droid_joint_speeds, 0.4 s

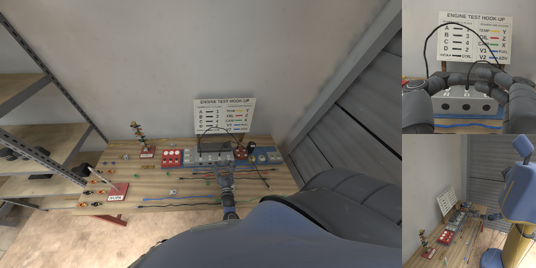R joints -35 0 -2 113 20 15 93, 522 -327 187, 95 -31 5, -31 -95 0, 23, tips 0 -23 158, 15 22 160, -15 22 160. Torso joints 926. Base. Camera 125 -34 1011, 62 -21 -75, -33 -94 0

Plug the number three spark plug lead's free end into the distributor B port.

[0.00, 0.00, -0.01, 0.01, 0.00, 0.00, -0.02, 0.85, 0.000, 0.000, 0.000, 0.000, 0.000, 0.000, 0.000, 0.000, 0.000, 0.000, -0.036, 0.172, -0.240]
